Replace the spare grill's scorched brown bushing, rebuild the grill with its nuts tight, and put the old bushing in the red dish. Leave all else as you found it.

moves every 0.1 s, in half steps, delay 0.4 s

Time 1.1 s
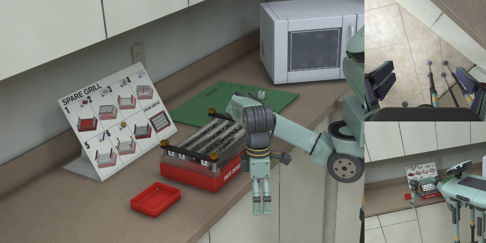C525 R540705557500600500502500600120e539674642

hold
R500494500
R500480500e500482500
R500464500e500464500
R500452500e500452500
R500448500e502450499
R500450500e501452497
R500458500e500458500
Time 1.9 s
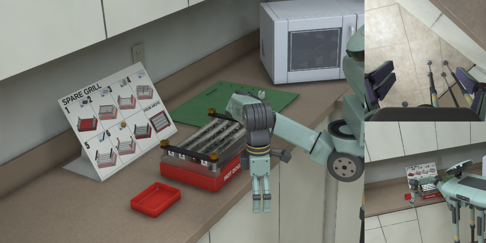C525 R540701557500600500502500600120e539670642

R500474500e497466503
Re499482503
hold
hold
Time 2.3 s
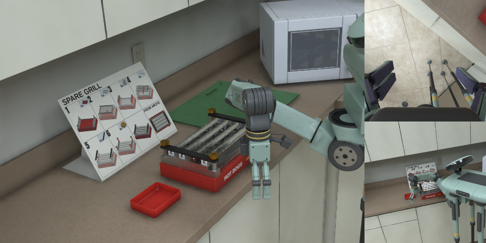C525 R540691557500600500502500600120e539660642

hold
hold
B502501497
B508506487
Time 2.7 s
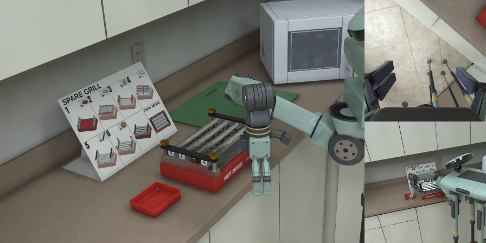C525 R540689557500600500502500600120e539658642

B518514471
B529522454
B538527442
B543530435
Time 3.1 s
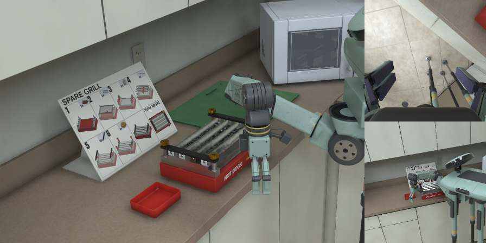C525 R539689558500600500503500600120e538658643

B544531433
B542530435
B535525446
B526518459
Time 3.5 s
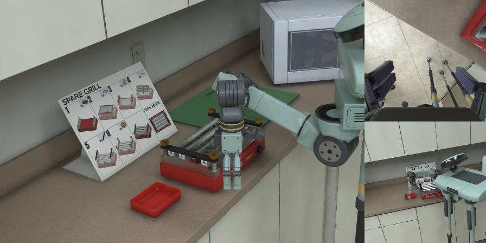C525 R518689569500600500518500598120e530658653

B515511476
hold
hold
hold
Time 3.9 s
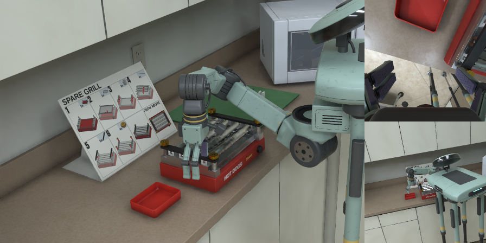C525 R497689585500600500534500594120e523658666

hold
hold
hold
hold
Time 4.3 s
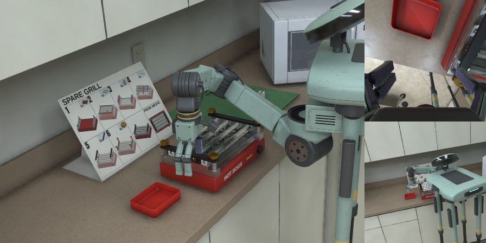C525 R496689586500600500535500594120e523658667

R501492502500518500460
R503486501500540500460
R506478505500570500460
R506476506500592500460
R507476510500608500460e533462506
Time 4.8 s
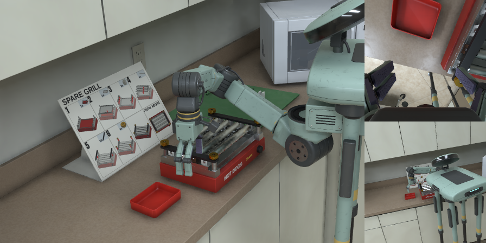C525 R496689586500600500536500593120e524657667

R512480511500614500460e517488507
R513488515500616500460e510502512
R516492516500616500461e519496515
R519494519500616500500e524494517
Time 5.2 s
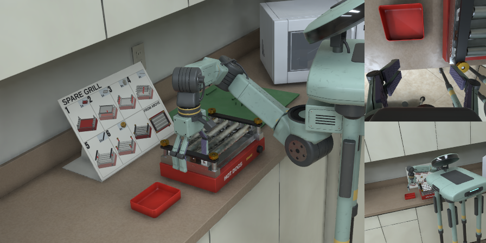C525 R497685587500600500578500562093e530648667

R521496521500618500500e523500520
R520498523500618500500e521502521
R522500522499616498500e526498521
R522500522499618498500e532494521
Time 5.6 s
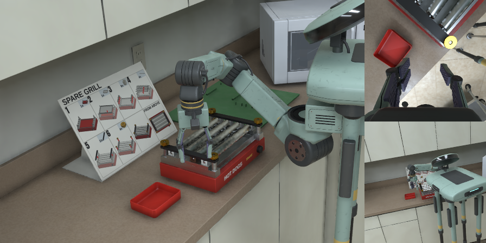C525 R500682590500600500599500485056e534648670

R522500522500616500500e529498520
R519500521500616500500e527502519
R521500521500618500500e531496517
R519500521500618500500e532492515
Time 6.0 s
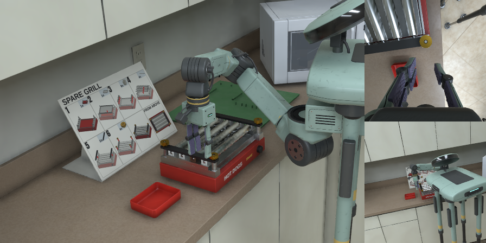C525 R504682595500600500555500417040e540647674

R516498518500616500500e525496513
R516500516499612498500e514506512
R512500513499602498500e511506509
R509500510500582500500e509504508
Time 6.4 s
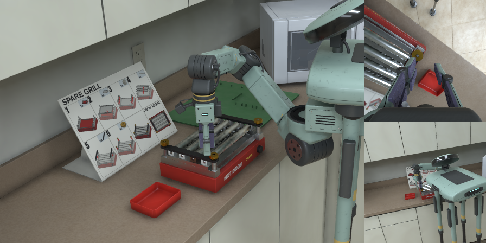C525 R509682599500600500476500403040e546647678

R506500506500558500500e513494502
R503500503500532500500
hold
hold
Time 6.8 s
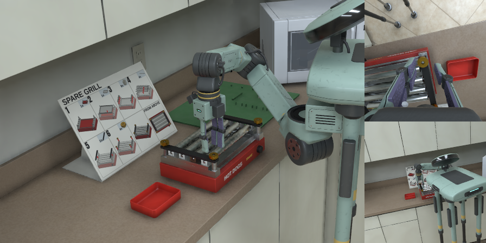C525 R511682602500600500416500446040e549647680

hold
R500508500
R500518500
R500530500
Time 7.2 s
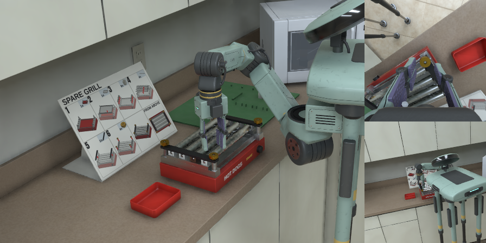C525 R512682603500600500407499464040e551646681

R498534501
R499530498
R500524500
R500514500
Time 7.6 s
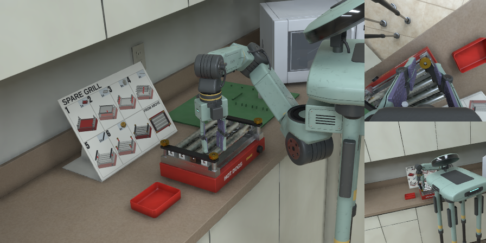C525 R512685603500600500407500463040e551647681

hold
hold
R500500500500500500460
hold
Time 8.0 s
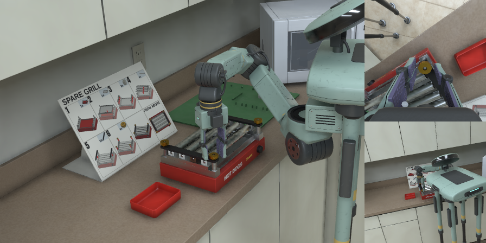C525 R512690603500600500407500463040e551649682

hold
hold
hold
hold
hold
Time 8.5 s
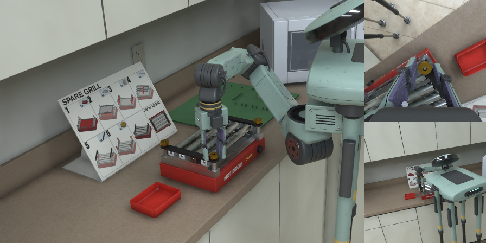C525 R512690603500600500407500463029e551649682

hold
R500500500500492500500
R500498500500454500500e470532503
R499498498500412500500
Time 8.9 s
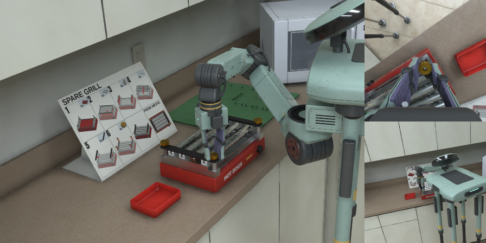C525 R512690603500600500407500463026e551649682

R500498500500386500500
R502498499500382500500e466538498
R502498499500384500500e493506498
R502498499500382500500e499498498
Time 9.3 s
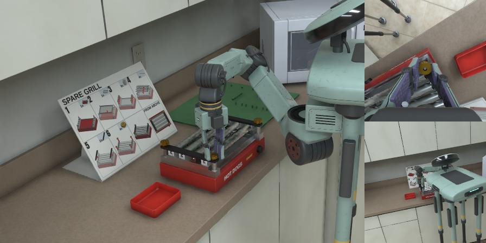C525 R512690603500600500417500445025e545655683

R502498499500382500500e497502499
R503498501500380500500e502498499
R501498502500382500500e506492500
R501498502500382500500e502498499
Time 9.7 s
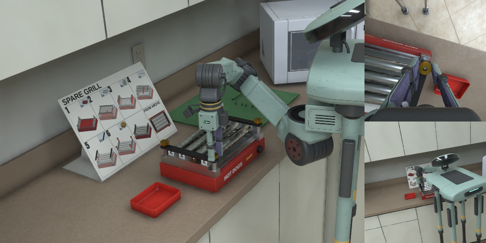C525 R512690603500600500483500401025e541660683

R501498502500380500500e502498499
R501498502500380500500e504496499
R501498502500382500500e498502501
R501498502501382502500e497502499
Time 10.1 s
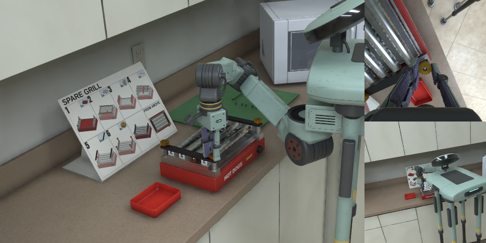C525 R512690602500600500570500429025e541660683

R499498503501382502500e502498499
R499498503500382500500e500500500
R499498503500382500500e500500500
R499498503500380500500e500498500
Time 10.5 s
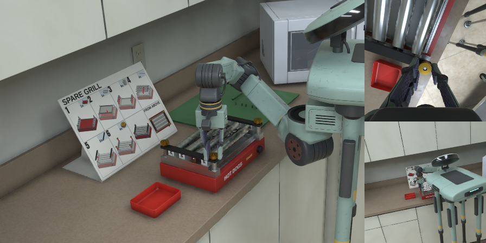C525 R512690602500600500600500495025e541660683

R499498503501382502500e500502500
R498498501501380502500e500500500
R498498501500382500500e505496503
R498498501500380500500e498500501
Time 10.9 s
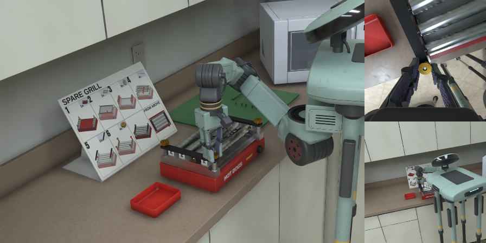C525 R512690603500600500571500570025e541660683

R498498501500382500500e498502501
R498498501500390500514e498502501
R498498501500428500510
Re500500500
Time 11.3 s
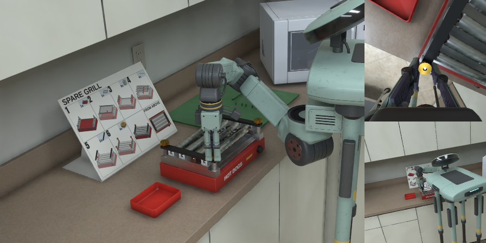C525 R512690603500600500495500600025e541660683

R500500500500496500500
hold
hold
R500500500500546500500
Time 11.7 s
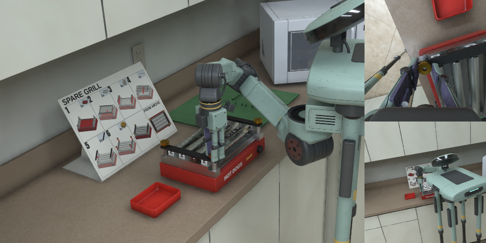C525 R512690603500600500437500578035e540661683

R502500499500592500500e552440500
R502498499500618500500e552440498
R502498499500618500500e533464498
R498500501498618501500e515488500
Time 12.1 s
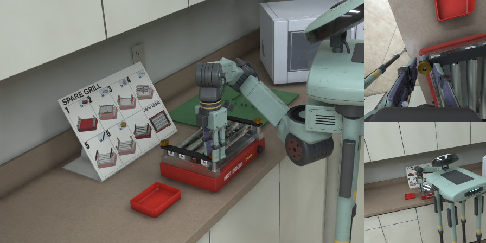C525 R512690603500600500438500579036e542659683

R500500500500618500500e503500501
R500500500500618500500e500500500
R500500500500616500500e502498499
R500500500500618500500e502498499
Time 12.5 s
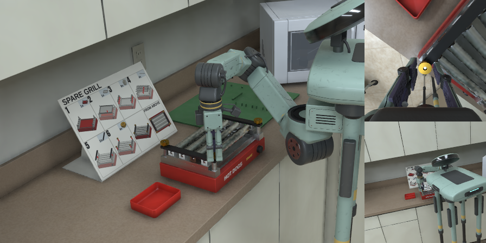C525 R512690603500600500515500599036e549650682

R502500499500618500500e496504501
R499500498500620500500e494506502
R499500498500618500500e500500500
R500500500500616500500e502498499
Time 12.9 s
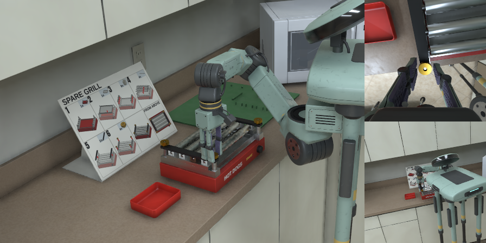C525 R512690603500600500583500556036e550650682

R500500500500620500500e498502501
R500500500500620500500e494506502
R500500500500618500500e502498499
R500500500500618500500e506494498
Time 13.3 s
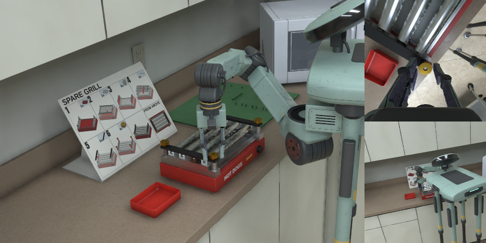C525 R512690603500600500597500476036e549650682

R500500500500618500500e502500499
R498500501500620500500e494506500
R498500501500620500500e497500499
R500500500500618500500e502496499
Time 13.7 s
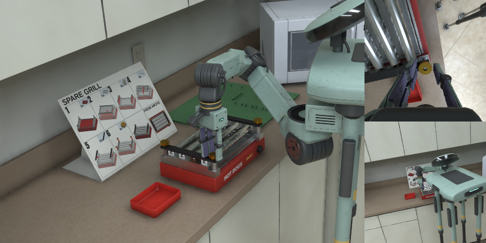C525 R512690603500600500547500412036e550650682

R500500500500616500500e502498499
R500500500500618500500e497504499
R500500500500612500500e504496499
R500500500500570500500e504494499
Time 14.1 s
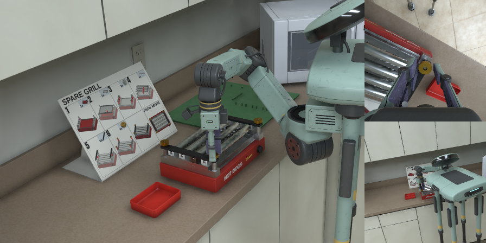C525 R512690603500600500465500406036e549650682

R500500500500528500500
hold
R500500500500500500464
hold
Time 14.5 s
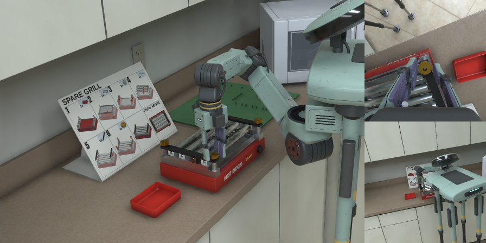C525 R512690603500600500409500459036e550649682

hold
hold
hold
hold
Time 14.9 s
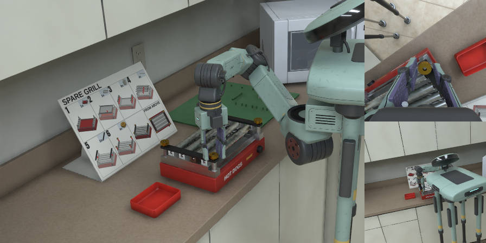C525 R512690603500600500407500464033e550649682

hold
hold
R498500501500492500500
R498500501500452500500
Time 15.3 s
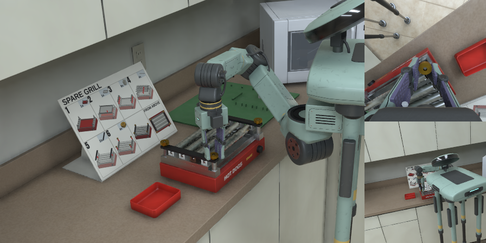C525 R512690603500600500407500464026e550649682

R500500500500410500500e447560504
R500500500500388500500
R500500500500384500500e466538498
R500500500500384500500e496506499
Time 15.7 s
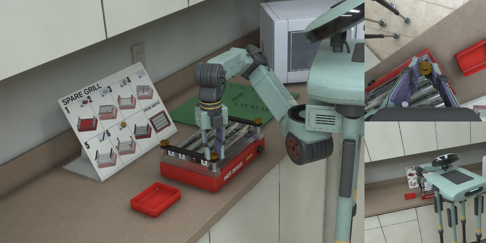C525 R512690603500600500409500459026e548651682

R500500500500382500500e502498499
R500500500500380500500e498502501
R500500500500382500500e502496499
R500500500500382500500e504494501
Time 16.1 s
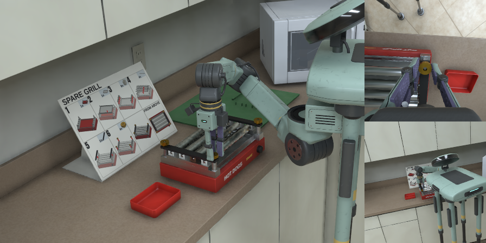C525 R512690603500600500464500407026e541660683

R500500500500380500500e500500500
R500500500500380500500e500500500
R501500502500382500500e504496501
R501500502500380500500e500502500
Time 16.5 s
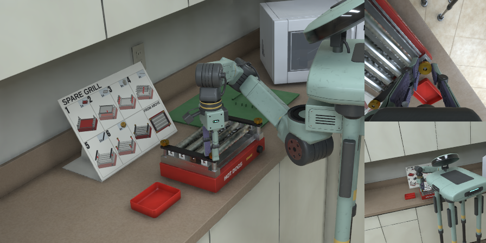C525 R512690603500600500545500411026e541659683

R501500502500382500500e498504501
R499500503500384500500e502500499
R498500501500380500500e500500500
R498500501500384500500e498502501
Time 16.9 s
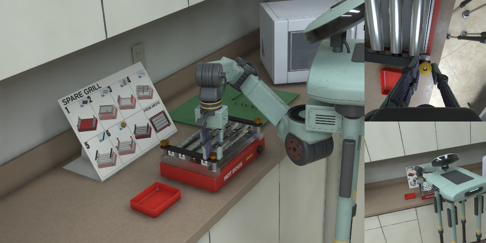C525 R512690603500600500597500475026e541659683

R499500503500380500500e500500500
R499500503500380500500e504496501
R498500501500382500500e500500500
R498500501500382500500e500500500
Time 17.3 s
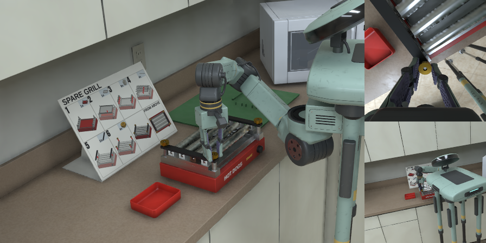C525 R512690603500600500584500554026e541660683

R498500501500380500500e504496501
R498500501500380500500e498502501
R498500501500388500514e494506500
R498500501500428500510
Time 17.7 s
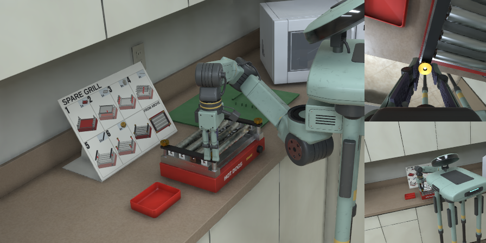C525 R512690603500600500516500599026e541660682

R498500501500472500500
hold
hold
hold
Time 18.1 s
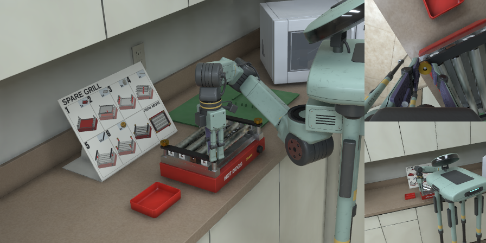C525 R512690603500600500441500581029e540660682

R503500501500548500500e532466502
R504500501500594500500
R504498501500618500500
R502498499500616500500e537460497
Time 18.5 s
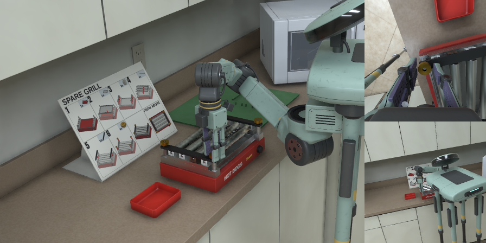C525 R512690603500600500437500577036e539661682

R500500500500618500500e513488500
R500500500498616501500e497506503
R500500500498620501500e501502502
R500500500500620500500e502498499
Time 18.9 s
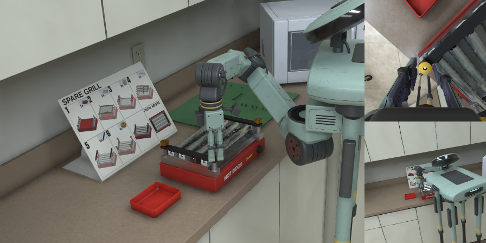C525 R512690603500600500505500600036e550650682

R500500500500620500500e499500498
R500500500500618500500e496504499
R500500500500620500500e496504501
R500500500500618500500e500498500
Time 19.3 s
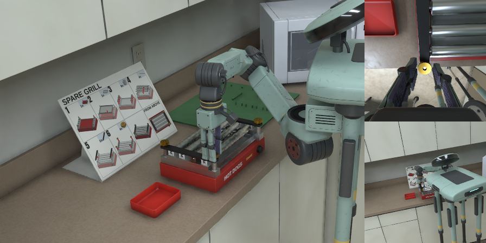C525 R512690603500600500577500564036e550650682

R499500498500620500500e500498500
R499500498500616500500e498502501
R500500500500618500500e496506499
R500500500500618500500e504496501
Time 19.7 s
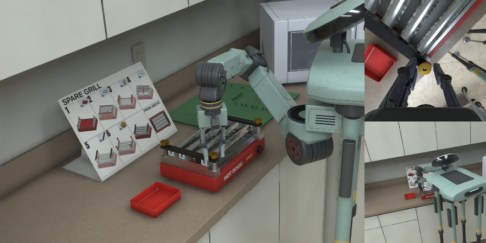C525 R512690603500600500597500475036e549650682

R500500500500620500500e504494501
R500500500500618500500e500498500
R500500500500616500500e496506501
R500500500500620500500e500500500
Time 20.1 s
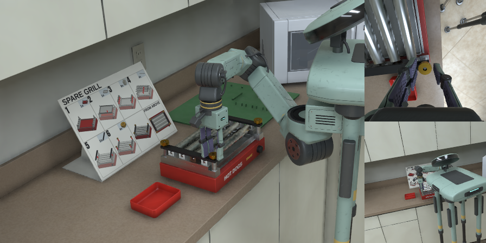C525 R512690603500600500555500417036e549650682

R500500500500620500500e504496499
R500500500500616500500e502498499
R498500501500618500500e498504501
R498500501500612500464e502498499
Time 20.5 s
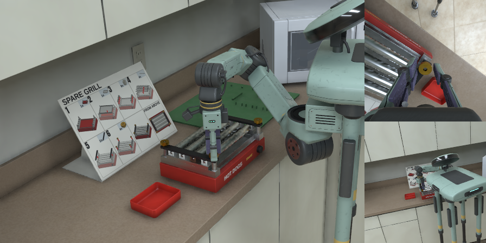C525 R512690603500600500475500403036e549650682

R500500500500572500500
R500500500500528500500e502496499
R500500500
hold
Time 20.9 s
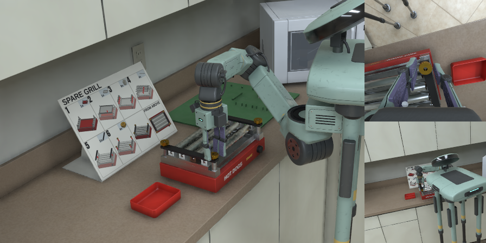C525 R512690603500600500412500452035e550649682

hold
hold
hold
R502500499500492500500
